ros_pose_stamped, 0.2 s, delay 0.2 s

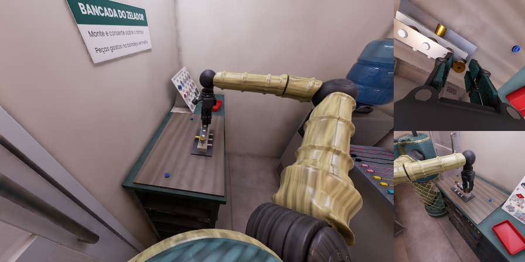R 638 -464 120, 0 1 -100, 88 -48 0, 37. Head -34 38. Camera 122 -50 545, 65 -44 -62, -56 -83 0
pose: {position: {x: 0.6379, y: -0.4640, z: 0.1197}, orientation: {x: -0.860, y: -0.510, z: -0.004, w: 0.001}}
gripper: {position: 0.0367}
head: {pan: -0.595, tilt: 0.662}

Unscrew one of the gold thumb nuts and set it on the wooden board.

pose: {position: {x: 0.6374, y: -0.4642, z: 0.1196}, orientation: {x: -0.875, y: -0.484, z: -0.003, w: 0.002}}
gripper: {position: 0.0117}
head: {pan: -0.594, tilt: 0.662}
